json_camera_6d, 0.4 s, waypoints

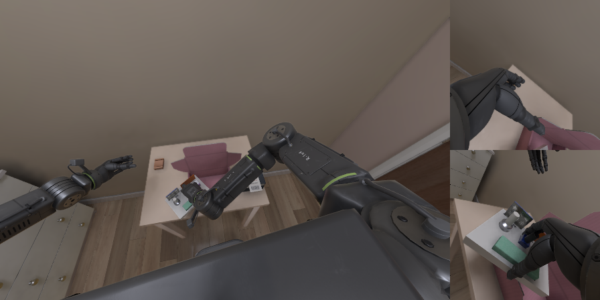R -148 201 642, -13 48 87, -71 -65 25, 68, tips 12 -4 105, 20 78 106, 5 77 106, -9 36 47, -18 35 43. L -361 45 579, 80 -20 57, 60 26 -75, 81, tips 13 10 103, 18 -89 104, 3 -90 105, -11 -90 102, -24 -88 86. Base. Head -15 54. Camera 1560, 0 -59 -81
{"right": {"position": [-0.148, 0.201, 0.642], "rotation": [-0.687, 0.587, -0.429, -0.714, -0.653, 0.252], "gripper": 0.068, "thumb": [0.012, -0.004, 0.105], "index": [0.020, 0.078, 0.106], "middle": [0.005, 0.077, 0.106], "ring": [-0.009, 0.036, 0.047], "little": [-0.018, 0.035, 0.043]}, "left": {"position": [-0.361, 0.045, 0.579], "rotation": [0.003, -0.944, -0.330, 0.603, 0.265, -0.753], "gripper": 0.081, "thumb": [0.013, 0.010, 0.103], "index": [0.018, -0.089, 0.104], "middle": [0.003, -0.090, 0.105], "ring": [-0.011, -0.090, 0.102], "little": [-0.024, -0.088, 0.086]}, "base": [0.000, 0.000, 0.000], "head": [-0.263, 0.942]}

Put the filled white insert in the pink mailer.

{"right": {"position": [-0.148, 0.201, 0.642], "rotation": [-0.690, 0.583, -0.429, -0.711, -0.655, 0.255], "gripper": 0.054, "thumb": [0.012, 0.019, 0.106], "index": [0.020, 0.070, 0.107], "middle": [0.005, 0.061, 0.103], "ring": [-0.009, 0.036, 0.047], "little": [-0.018, 0.035, 0.043]}, "left": {"position": [-0.362, 0.045, 0.580], "rotation": [0.003, -0.944, -0.331, 0.603, 0.266, -0.752], "gripper": 0.081, "thumb": [0.013, 0.010, 0.103], "index": [0.018, -0.089, 0.104], "middle": [0.003, -0.090, 0.105], "ring": [-0.011, -0.090, 0.102], "little": [-0.024, -0.088, 0.086]}, "base": [-0.028, -0.003, -0.165], "head": [-0.256, 0.937]}
